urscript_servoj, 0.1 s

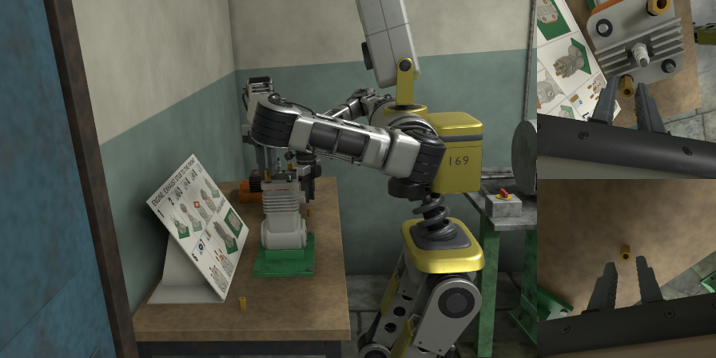R joints 100 86 -117 131 -100 77 -104, 297 -332 66, 0 0 -100, -50 -86 0, 24. L joints 109 13 -87 94 109 -96 -42, 387 -9 263, 0 0 -100, -83 56 0, 23. Torso joints 430. Base. Camera 234 1195 616, 12 -95 -30, -99 -10 -8
servoj([1.7538, 1.5072, -2.0391, 2.2875, -1.7510, 1.3523, -1.8183]) # right
rq_move(198) # right
servoj([1.8944, 0.2328, -1.5261, 1.6400, 1.8983, -1.6672, -0.7387]) # left
rq_move(202) # left
set_torso([0.430])
set_base([0.000, 0.000, 0.0000])

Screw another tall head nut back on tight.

servoj([1.7557, 1.5077, -2.0374, 2.2884, -1.7485, 1.3554, -1.8187]) # right
servoj([1.9448, 0.2349, -1.5821, 1.6401, 1.9434, -1.6209, -0.2589]) # left
set_torso([0.429])
